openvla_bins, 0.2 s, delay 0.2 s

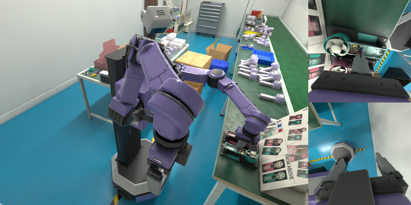R 26 169 398, -5 79 61, -50 51 -70, 94. L 444 224 827, 3 69 72, -90 -30 32, 2. Base. Camera 720, 5 -79 -61

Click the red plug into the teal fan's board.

128 128 128 128 128 128 255 128 127 127 128 128 128 1 128 128 128
